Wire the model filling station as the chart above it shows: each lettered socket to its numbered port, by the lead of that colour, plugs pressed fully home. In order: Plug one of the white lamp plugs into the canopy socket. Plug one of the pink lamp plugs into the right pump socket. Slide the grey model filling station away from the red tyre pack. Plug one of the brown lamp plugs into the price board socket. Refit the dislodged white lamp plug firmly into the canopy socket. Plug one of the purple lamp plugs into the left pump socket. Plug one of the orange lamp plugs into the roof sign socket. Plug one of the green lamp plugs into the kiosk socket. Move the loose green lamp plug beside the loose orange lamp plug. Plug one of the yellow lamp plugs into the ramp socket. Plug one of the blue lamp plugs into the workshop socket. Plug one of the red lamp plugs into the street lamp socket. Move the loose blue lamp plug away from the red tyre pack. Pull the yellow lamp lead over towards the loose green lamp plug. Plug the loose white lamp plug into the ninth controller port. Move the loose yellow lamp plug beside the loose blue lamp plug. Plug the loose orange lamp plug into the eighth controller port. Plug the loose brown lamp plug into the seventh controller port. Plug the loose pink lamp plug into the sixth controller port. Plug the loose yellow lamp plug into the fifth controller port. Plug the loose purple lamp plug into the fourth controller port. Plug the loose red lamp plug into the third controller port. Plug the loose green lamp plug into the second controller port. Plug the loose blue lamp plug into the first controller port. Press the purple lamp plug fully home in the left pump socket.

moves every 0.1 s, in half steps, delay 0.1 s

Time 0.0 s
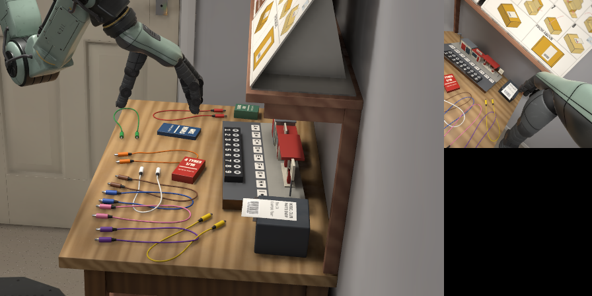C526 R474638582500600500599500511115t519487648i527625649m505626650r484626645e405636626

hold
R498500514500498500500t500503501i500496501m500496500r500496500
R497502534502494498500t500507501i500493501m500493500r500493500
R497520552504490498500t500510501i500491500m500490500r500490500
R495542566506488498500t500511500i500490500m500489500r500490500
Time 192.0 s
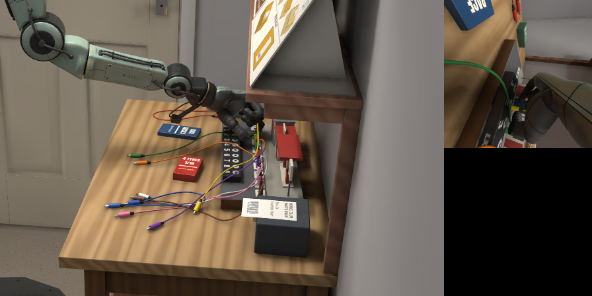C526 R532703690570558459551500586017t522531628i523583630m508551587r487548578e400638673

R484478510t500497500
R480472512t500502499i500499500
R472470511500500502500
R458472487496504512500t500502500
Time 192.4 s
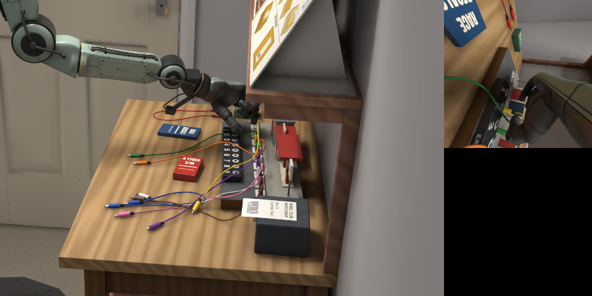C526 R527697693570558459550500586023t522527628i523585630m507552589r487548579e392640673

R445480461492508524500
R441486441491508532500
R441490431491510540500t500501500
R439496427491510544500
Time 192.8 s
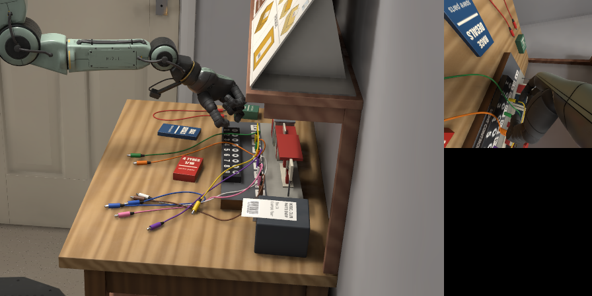C526 R513694681553570452553518583022t522527629i523585630m507552589r487548579e386641670

R439498419495506548500
R434502411499504550500
R432502405505504552500
R430506399511502552500
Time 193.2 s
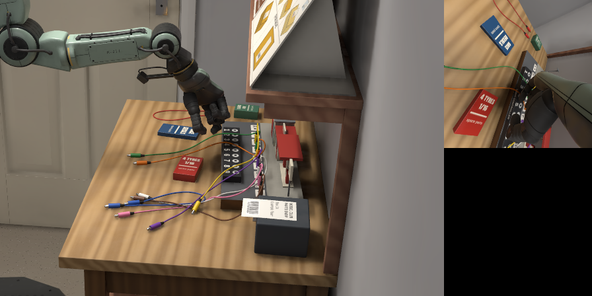C526 R499695665528582449547535581021t522528629i523585630m507552589r487548579e387641669

R428508397517498550500
R428512397523496548500
R432512397529494543500
R432514399531494537500
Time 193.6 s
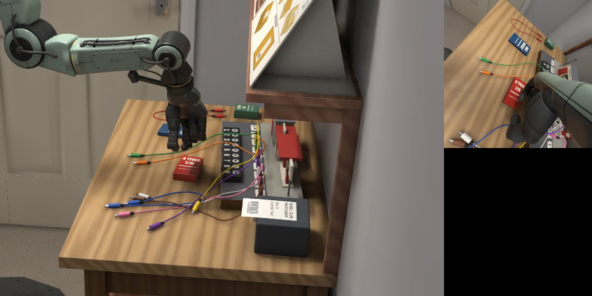C526 R480698641495594466529534589021t522528629i523585630m507552589r487548579e398638659

R434516403533494531500
R436518407534492525500
R443518419534492519500
R449518431530494513500
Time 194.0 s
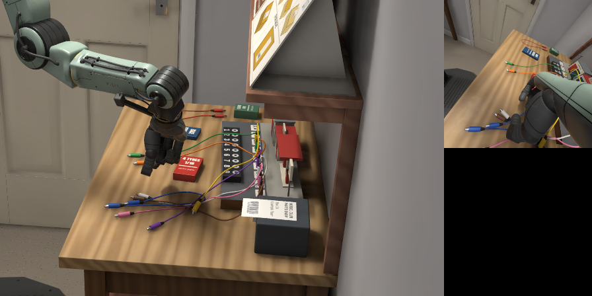C526 R466702622478597490519515597021t522528629i523585630m507552589r487548579e407633645

R457518441524496512500
R463518453518496508500
R469516467512498504500
R482510480506500502500
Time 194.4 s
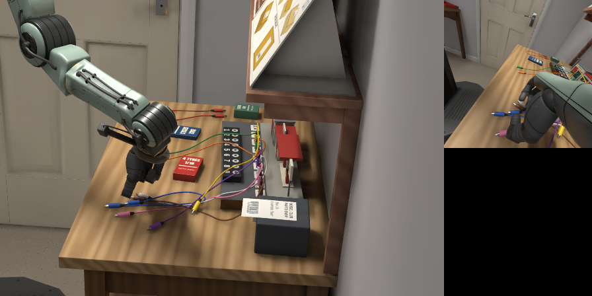C526 R458705613473596503516501599021t522528629i523585630m507552589r487548579e411628635

hold
hold
hold
R500500500
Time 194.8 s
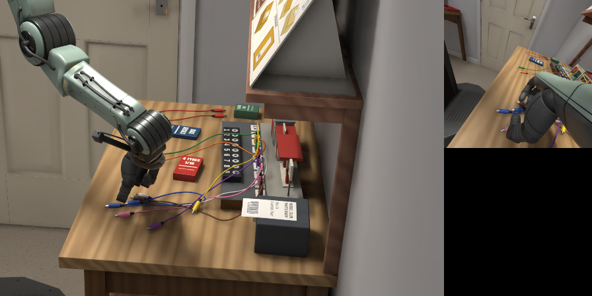C526 R456706611473596505516500599021t522528629i523585630m507552589r487548579e411626632

hold
R496504500t500502500i500498500
R490518504t500504500i501495500
R484530508500498500500t500504500
R480534510498498500500t500503500i501495500
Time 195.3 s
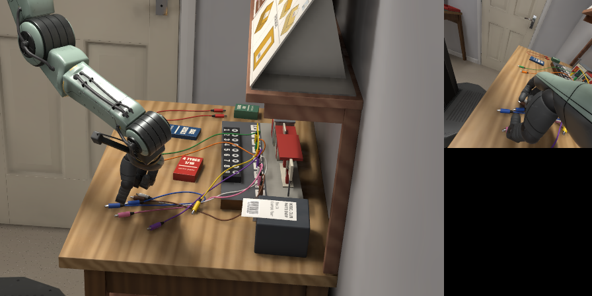C526 R455708611472596505516500599018t523530629i523583630m507552589r487548579e411627632

R482532508t500502500i500495500
R490532504t500502500
R496528502t499502500i500495500
R500514500t500503500i501495500
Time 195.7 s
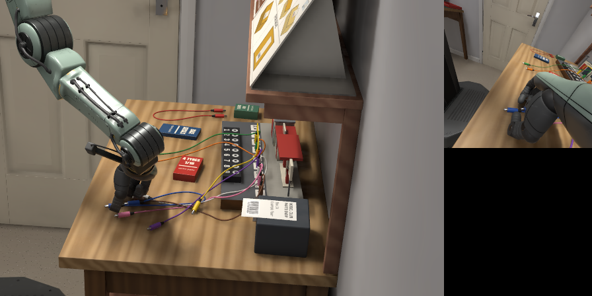C526 R451716613472596504515500599011t523534629i523576630m507552589r487548579e410627632

Rt500503500
Rt499504500i500495500
Ri500495500
Rt499504500i500495500
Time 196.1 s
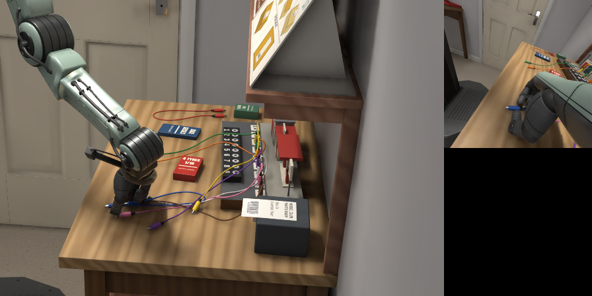C526 R451717613472596504515501599006t523537629i524572630m507552589r487548579e410627632

Rt500503500i501495500
Rt500504500i501495500
Rt500504500i501495500
Rt500500499i500499499
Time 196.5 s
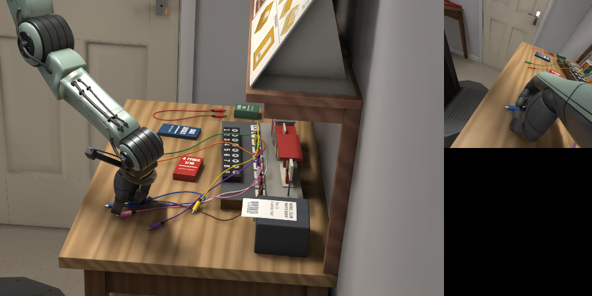C526 R451717613472596504515501599000t522541629i525566631m508552589r487548579e410627632

Rt500502498i500498498m500500499r500501499
Rm501500496r500500497
Rt500503499i500497499r500500496
Rm500500496
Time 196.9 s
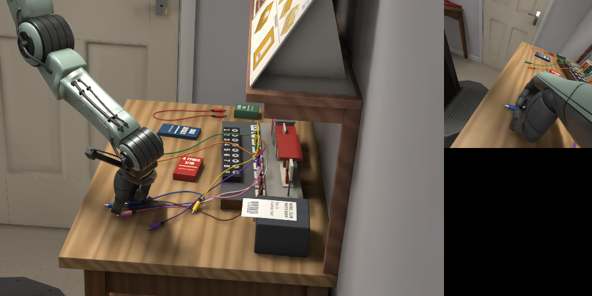C526 R452717613472596504515500599000t522541628i525565631m508552587r487548577e410627632

Rm500500497r500501497
hold
hold
R500492500t500503499m500500499
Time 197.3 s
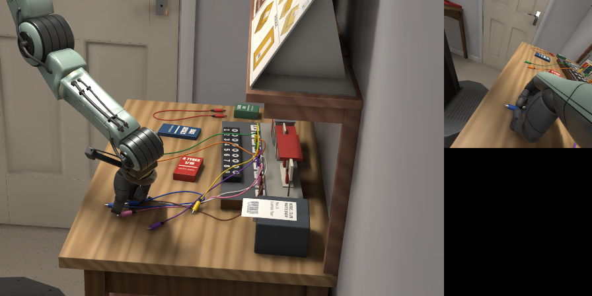C526 R451717613472596504515500599000t522541629i525565631m508552583r487549574e410627632

R500482500i501496498m500501498r500501498
R500470500500506496500t500504499m500501497
R500458498500512494500r500501498
R500450498498520490500m500500498r500500498
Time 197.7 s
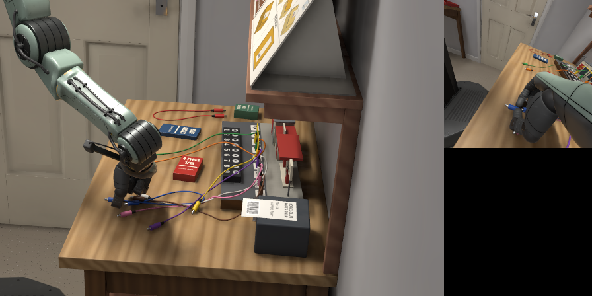C526 R452710613475597505520500598000t522541629i525565631m508553581r486550572e406630635

R500446498496528488500t500504498i501495497m500500498r500501498
R498446498496532486500t500506497i501494496m500500497r500501497
R500444496494534484500i501493496m500501497
R502442496492538484500t500507497i501492495
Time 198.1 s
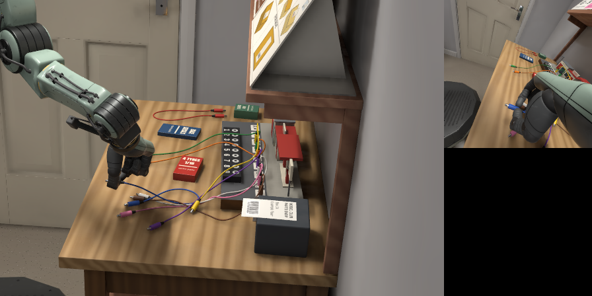C526 R452700612486599505539501592000t522542629i525565631m508553578r486551569e397634641

R504438498492540484500r500500499
R504434500492540484500m500500499
R506428500488540484500
R508424500486542484500
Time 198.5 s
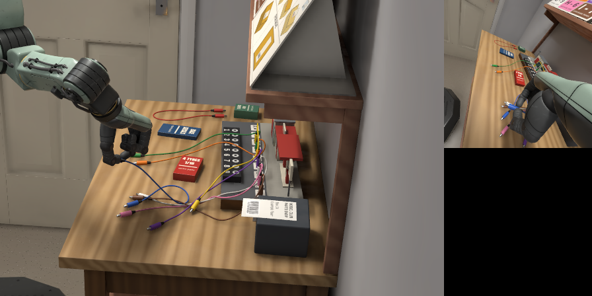C526 R454683611500600498567501574000t522542629i525565631m508554576r486551568e384640652

R512410504486540484500
R518392508484534486500
R524384520486524488500
R527384534490512492500
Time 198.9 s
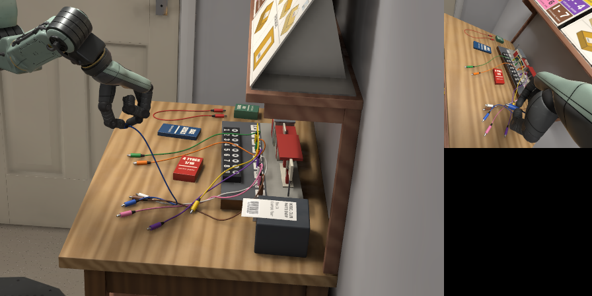C526 R458660613509599485584501554000t522542629i525565631m508554576r486551568e380641658

R529400559494502496500
R532422585498496498500
R528446604498494498500
R522470612498494496500
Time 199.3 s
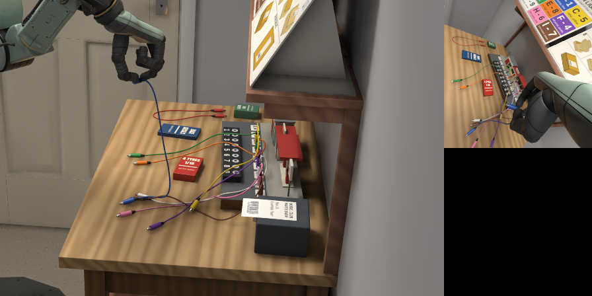C526 R464642630511598481584501555000t522542629i525565631m508554576r486551568e383641659

R514486612498496496500
R510494604498496496500
R508500598498498496500
R506504594498498496500
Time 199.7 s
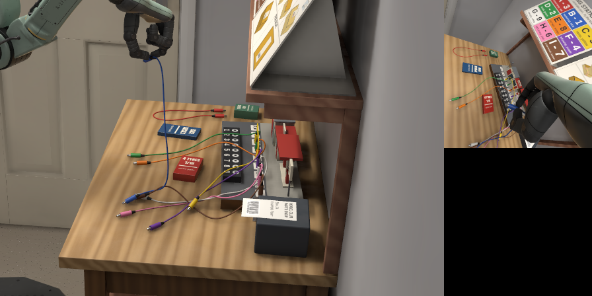C526 R467640650513597479582501557000t522542629i525565631m508554576r486551568e379641665

R504504590498498496500
R502504588498498494500
R498506584496498494500
R495506580494498494500
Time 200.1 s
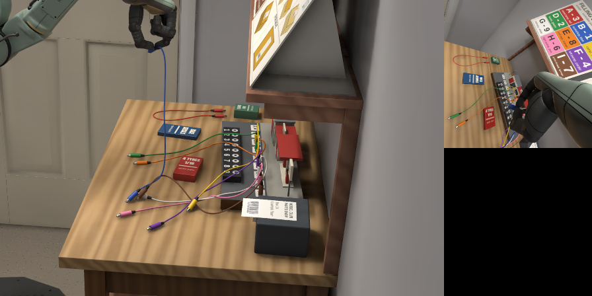C526 R467641670516596475582501557000t522542629i525565631m508554576r486551568e373642668

R495506580496498494500
R495506580496498494500
R493506578494496496500
R493506576494496496500
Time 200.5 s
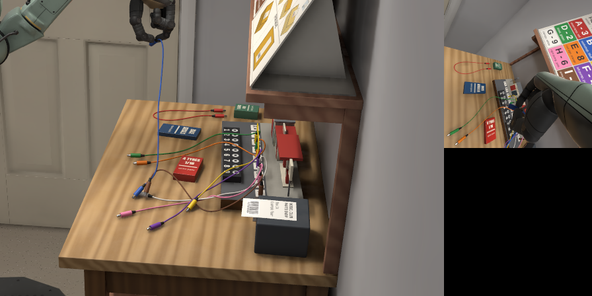C526 R466643690520593470581501558000t523542629i525565631m508554576r486551568e369642668

R493508578496498494500
R493508582496498494500
R492508584494496494500
R492508588494496494500
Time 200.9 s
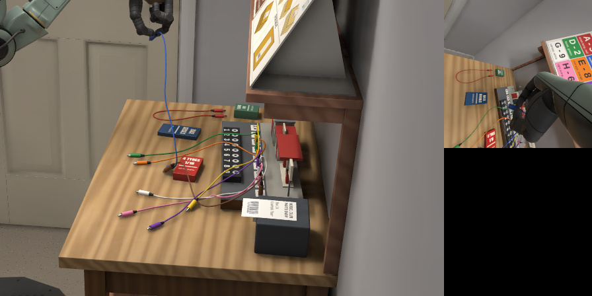C526 R465644705524591466581501559000t522542629i525565631m508554576r486551568e370642668

R492510596494496494500
R492512602492496494500
R494516612492494494500
R496518620494492494500
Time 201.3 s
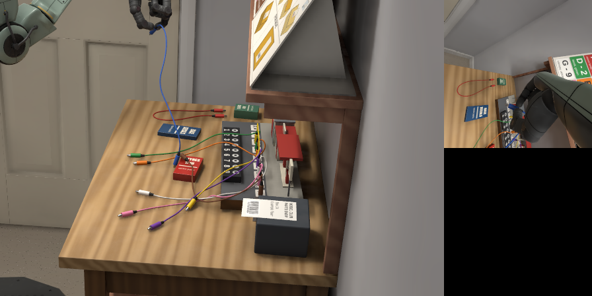C526 R463647730530587460579501562000t522542629i525565631m508554576r486551568e378641676

R502518608496490494500
R508518586498490496500
R509514562500492498500
R511510540
